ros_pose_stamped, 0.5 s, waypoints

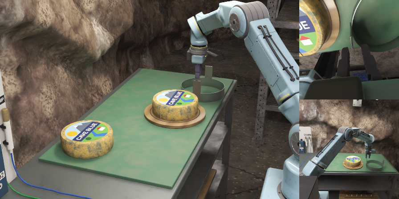R 506 -456 130, 0 0 -100, 6 -100 0, 22. Camera 100 1099 733, 33 -85 -40, -93 -36 -1
pose: {position: {x: 0.5058, y: -0.4563, z: 0.1304}, orientation: {x: -1.000, y: -0.028, z: -0.002, w: 0.001}}
gripper: {position: 0.0220}

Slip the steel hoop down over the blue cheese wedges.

pose: {position: {x: 0.5096, y: -0.4532, z: 0.1116}, orientation: {x: -1.000, y: 0.005, z: 0.001, w: 0.004}}
gripper: {position: 0.0226}
